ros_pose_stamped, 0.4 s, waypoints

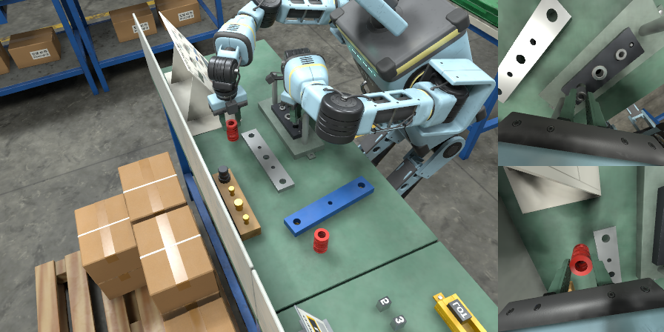R 588 -31 953, -1 0 -100, -99 -12 1, 37. L 377 -8 939, 1 0 -100, -77 -64 -1, 19. Base. Camera 744 922 1811, -14 -66 -74, -96 28 -7
right_pose: {position: {x: 0.5884, y: -0.0308, z: 0.9528}, orientation: {x: 0.747, y: -0.665, z: -0.001, w: 0.004}}
right_gripper: {position: 0.0367}
left_pose: {position: {x: 0.3769, y: -0.0083, z: 0.9389}, orientation: {x: -0.906, y: 0.423, z: -0.002, w: 0.002}}
left_gripper: {position: 0.0185}
base: {forward: 0.0000, left: 0.0000, turn_left: 0.000}

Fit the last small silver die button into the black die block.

right_pose: {position: {x: 0.5881, y: -0.0306, z: 0.9533}, orientation: {x: 0.747, y: -0.665, z: -0.001, w: 0.004}}
right_gripper: {position: 0.0000}
left_pose: {position: {x: 0.3761, y: -0.0089, z: 0.9366}, orientation: {x: -0.906, y: 0.423, z: -0.003, w: 0.001}}
left_gripper: {position: 0.0000}
base: {forward: -0.0001, left: 0.0000, turn_left: 0.000}
